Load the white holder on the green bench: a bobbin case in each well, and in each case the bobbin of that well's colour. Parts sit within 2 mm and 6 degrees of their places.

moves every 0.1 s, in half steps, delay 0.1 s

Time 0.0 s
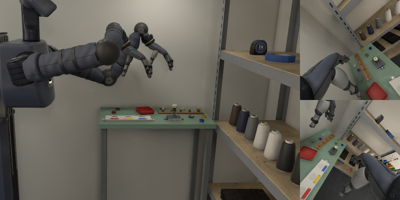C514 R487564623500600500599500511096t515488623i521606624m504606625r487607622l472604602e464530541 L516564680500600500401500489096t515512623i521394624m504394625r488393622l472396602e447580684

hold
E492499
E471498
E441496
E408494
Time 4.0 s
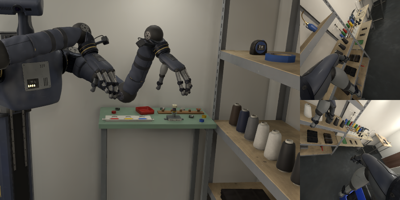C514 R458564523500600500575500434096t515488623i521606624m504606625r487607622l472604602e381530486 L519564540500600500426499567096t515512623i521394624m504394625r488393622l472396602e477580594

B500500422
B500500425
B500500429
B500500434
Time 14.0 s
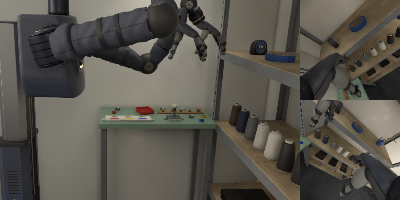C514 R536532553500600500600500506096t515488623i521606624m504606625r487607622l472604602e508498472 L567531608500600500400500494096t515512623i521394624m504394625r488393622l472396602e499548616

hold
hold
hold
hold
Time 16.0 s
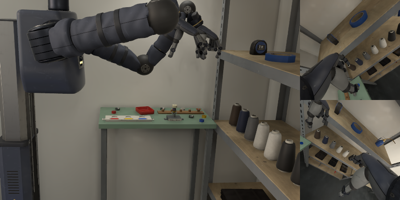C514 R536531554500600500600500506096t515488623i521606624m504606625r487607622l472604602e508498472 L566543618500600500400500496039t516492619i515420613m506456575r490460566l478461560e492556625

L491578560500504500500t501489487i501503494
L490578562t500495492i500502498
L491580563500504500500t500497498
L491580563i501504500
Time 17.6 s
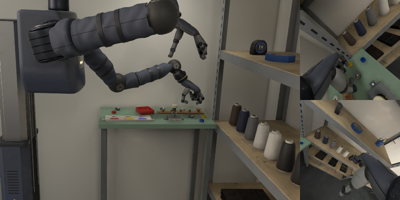C514 R536531553500600500600500506096t515488623i521606624m504606625r487607622l472604602e508498472 L559611665500600500400500505025t516481606i516426608m506456574r490460566l479460560e463578642

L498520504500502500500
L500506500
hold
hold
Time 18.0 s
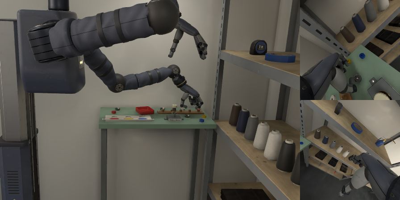C514 R536531553500600500600500506096t515488623i521606624m504606625r487607622l472604602e508498472 L559615666500600500400500506025t516481606i516426608m506456574r490460566l479460560e463579641

hold
L497500500i500499499
L489500502t500501500
L477500507i500499500
L459500511500504500500e468516506
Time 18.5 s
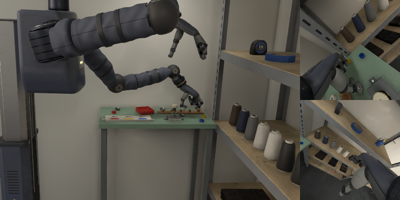C514 R536531553500600500600500506096t515488623i521606624m504606625r487607622l472604602e508498472 L557615667500600500400500506026t516481606i516425607m506456574r490460566l479460560e460580642

L449504512500510500500
L458508510500512500500
L476512505500512500500
L491508502
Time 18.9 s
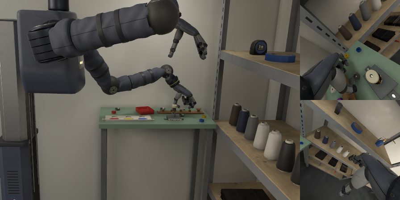C514 R536531553500600500600500506096t515488623i521606624m504606625r487607622l472604602e508498472 L548616669500600500401500513026t516481606i516425608m506456574r490460566l479460560e453582644

L498504501
L500500500
hold
L500502500
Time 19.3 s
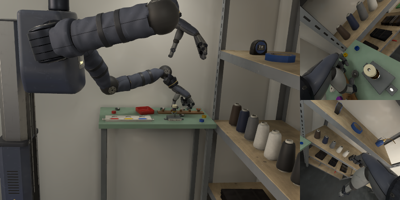C514 R536531553500600500600500506096t515488623i521606624m504606625r487607622l472604602e508498472 L548617669500600500401500515026t516481606i516425608m506456574r490460566l479460560e453582644

L501520502
L501540502
L500546503
L500538503
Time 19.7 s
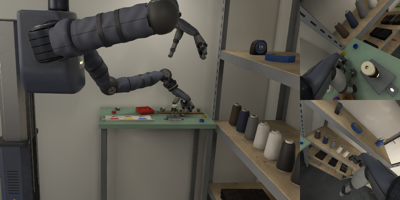C514 R536531553500600500600500506096t515488623i521606624m504606625r487607622l472604602e508498472 L548625670500600500401500515026t516481606i516425608m506456574r490460566l479460560e453583643

L500524500
L500514500
L500506500
hold
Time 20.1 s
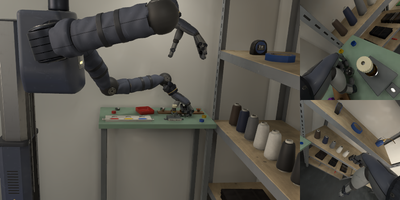C514 R536531553500600500600500506096t515488623i521606624m504606625r487607622l472604602e508498472 L548627670500600500401500515026t516481606i517425607m506456574r490460566l479460560e453583642

hold
Lt500497500i500504501
Lt500496500
Lt501496500i501505500
Li501505500
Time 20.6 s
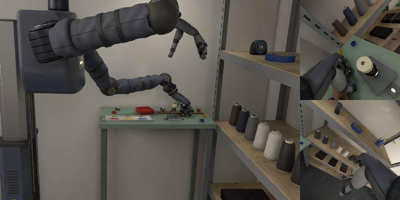C514 R536531553500600500600500506096t515488623i521606624m504606625r487607622l472604602e508498472 L548627670501600500401501515020t516478606i517430607m506456574r490460566l479460560e453583642

hold
Lt500498501i500504501
Lt500497501i500504501
Lt500497500i500504501
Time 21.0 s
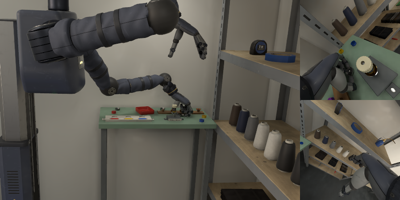C514 R536531553500600500600500506096t515488623i521606624m504606625r487607622l472604602e508498472 L548627670500600500401500515016t517476607i517434607m506456574r490460566l479460560e453583642

Lt501496500i501505501
Lt500499499i500501499m500500499r500500499l500500499
Li500501499m500500497r500500497l500500498
Ll500500497
Lt500498500i500503500m500500497r500500497
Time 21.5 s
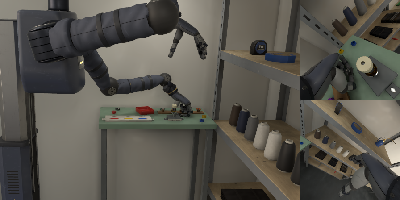C514 R536531553500600500600500506096t515488623i521606624m504606625r487607622l472604602e508498472 L548627670500600500401500515015t517475606i518435607m506456571r490460564l479460557e453583642

Lm500500497r500500497l500500498
hold
L497502500
L497492500
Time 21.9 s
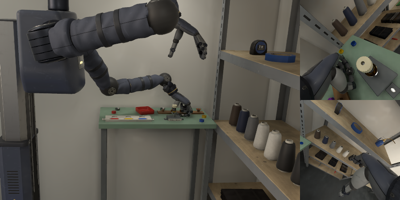C514 R536531553500600500600500506096t515488623i521606624m504606625r487607622l472604602e508498472 L548627670500600500401500515014t517474607i517435608m506456569r490460561l478460556e453583642

L497476500
L497452500500496500500
L490434495500492500500
L471422488500488500500
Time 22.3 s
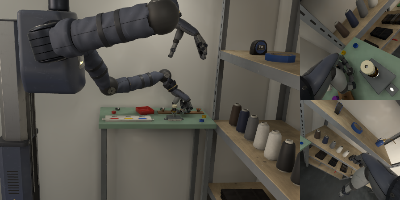C514 R536531553500600500600500506096t515488623i521606624m504606625r487607622l472604602e508498472 L547618669500600500401500512014t517474607i517435608m506456569r490460561l478460556e452583644

L449420481500486500500
L427438473498484501500e442522494
L413460467498484501500e432530485
L405480463498484501500e419532477
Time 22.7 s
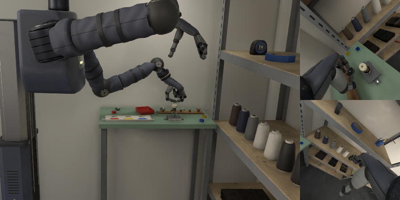C514 R536531553500600500600500506096t515488623i521606624m504606625r487607622l472604602e508498472 L533605664500600500400500500014t517474607i517435608m506456569r490460561l478460556e440587643

L401494464498484501500e413530472
L399502463498484501500e409528465
L399508463498484501500e408524458
L403518465498484501500e407520448
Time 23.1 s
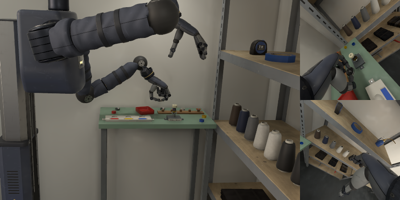C514 R536531553500600500600500506096t515488623i521606624m504606625r487607622l472604602e508498472 L511604656501600500401501488014t517474607i517435608m506456569r490460561l478460556e420594636

L410532466498484501500e408516439
L431546475500484500500e424512436
L456552485501486502500
L478546493500488503500
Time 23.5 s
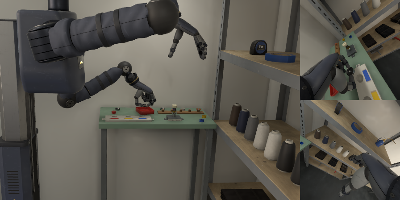C514 R536531553500600500600500506096t515488623i521606624m504606625r487607622l472604602e508498472 L496613651500600500403501476014t517474607i517435608m506456569r490460561l478460556e404596623

R501500502 L492534497498490501500
L499518498
hold
hold
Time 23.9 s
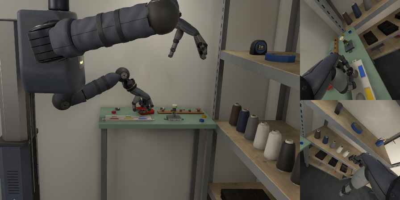C514 R536531553500600500600500506096t515488623i521606624m504606625r487607622l472604602e508498472 L495618651500600500404500472014t517474607i517435608m506456569r490460561l478460556e402597619

hold
L498512501
L497524503
L497526500
L500520500e487494506
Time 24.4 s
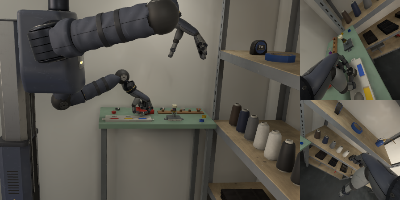C514 R536531554500600500600500506096t515488623i521606624m504606625r487607622l472604602e508498472 L495621651500600500404500472014t517474607i517435608m506456569r490460561l478460556e401597618

L500514500e485490516
L498510501e487492516
Le492496509
hold
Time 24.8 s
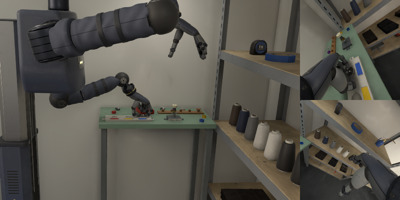C514 R536531554500600500600500506096t515488623i521606624m504606625r487607622l472604602e508498472 L494624651500600500404500472014t517474607i517435608m506456569r490460561l478460556e398595621

hold
hold
Li501502499
Lt499500500i500501500
Lt500502500i500498500
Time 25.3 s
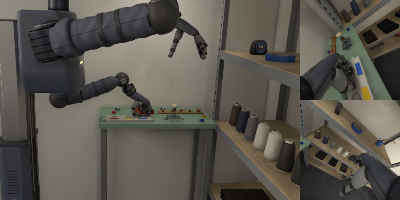C514 R536531554500600500600500506096t515488623i521606624m504606625r487607622l472604602e508498472 L494624651500600500404500472014t517474607i517434608m506456569r490460561l478460556e398595621

Lt500503500i500497500
Lt500505501i500496500
Lt500505500i499494500m500500501r500500501l500500501
Lt500502499i499495499m500500503r500500502l500500502
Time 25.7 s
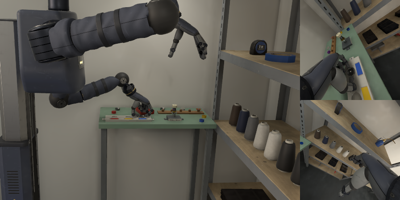C514 R536531553500600500600500506096t515488623i521606624m504606625r487607622l472604602e508498472 L494624651500600500404500472021t517479608i517430608m506456569r490460561l478460556e398595621

Lm500500504r500500503
Lm500500504l500500502
Lr500500502
Lr500500502
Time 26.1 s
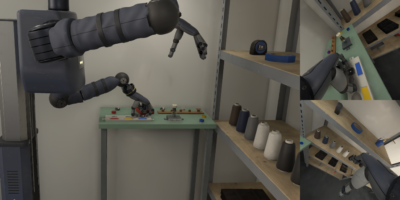C514 R536531553500600500600500506096t515488623i521606624m504606625r487607622l472604602e508498472 L494624651500600500404500472023t517479606i517427607m506457574r490460565l478460559e398595621

Ll501500501
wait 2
L500488500
L501476502
L509464513503500500500
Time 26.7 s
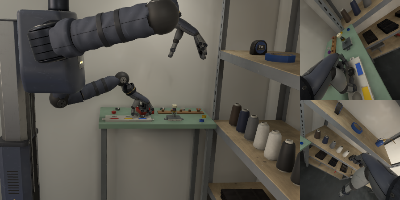C514 R536531553500600500600500506096t515488623i521606624m504606625r487607622l472604602e508498472 L495621651500600500404500472023t517479606i517427607m506456574r490460566l479460559e399595622

L518458530504500502500
L533466553504500502500
L544480573507500502500
L551490583507500502500
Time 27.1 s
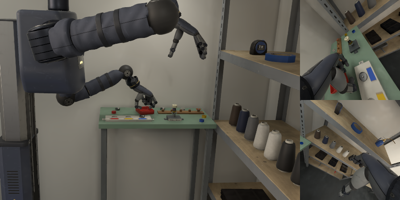C514 R536531553500600500600500506096t515488623i521606624m504606625r487607622l472604602e508498472 L501615662499600504404500472023t517479606i517427607m506456574r490460566l479460559e407594632

L551496583507500502500
L551498583508502501500
L549500582508502501500
L549502582510500502500
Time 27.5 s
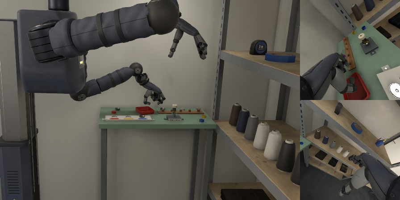C514 R536531553500600500600500506096t515488623i521606624m504606625r487607622l472604602e508498472 L512614680497600508404500473023t517479606i517427607m506456574r490460566l479460559e420589643

L548504580510500502500
L543506571508500501500
L533510556508500501500
L520514536
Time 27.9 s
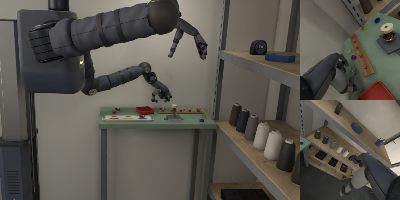C514 R536531554500600500600500506096t515488623i521606624m504606625r487607622l472604602e508498472 L521616696495599514404499473023t517479606i517427607m506456574r490460566l479460559e430584650

L511514519506502500500
L505510506
L501504502
hold
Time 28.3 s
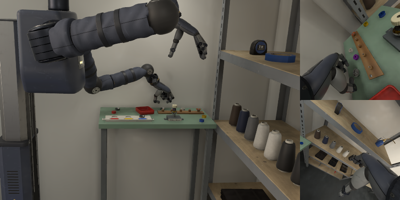C514 R536531553500600500600500506096t515488623i521606624m504606625r487607622l472604602e508498472 L523618698495598517403500474023t517479606i517427607m506456574r490460566l479460559e432584651

hold
L500518500
L500536500
L500540500
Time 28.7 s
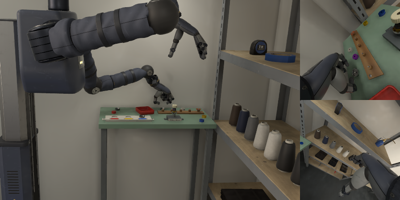C514 R536531553500600500600500506096t515488623i521606624m504606625r487607622l472604602e508498472 L523622698495599517403500474023t517479606i517427607m506456574r490460566l479460559e432584650

L500534500
L500524500
L499514498
L499506498
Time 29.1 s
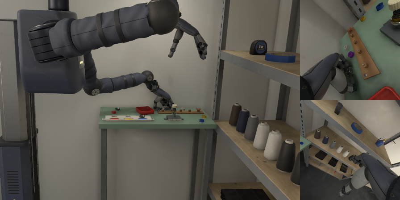C514 R536531554500600500600500506096t515488623i521606624m504606625r487607622l472604602e508498472 L523627699495598517404500474023t517479606i516427607m506456574r490460566l479460559e432585648

hold
Lt500496500i500504500
Lt500495500
Li500504500
Li500504501
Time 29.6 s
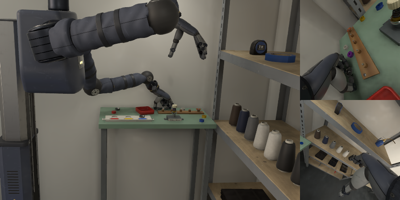C514 R536531553500600500600500506096t515488623i521606624m504606625r487607622l472604602e508498472 L523627698496598517404500474018t517476606i517430607m506456574r490460566l479460559e432585648

Li500504501
Lt501499500i501504501
Lt501497500i501505500
Lt500500499i500501500
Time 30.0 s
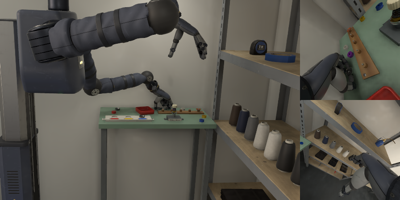C514 R536531553500600500600500506096t515488623i521606624m504606625r487607622l472604602e508498472 L523627698496598517404500474015t517474606i518433607m506456574r490460566l479460559e432585648

Lt500499499i500501499m500500498r500500498l500500498
Lt500498499i500502499m500500497r500500497
Li500502500m500500497l500500497
Lm500500497r500500497
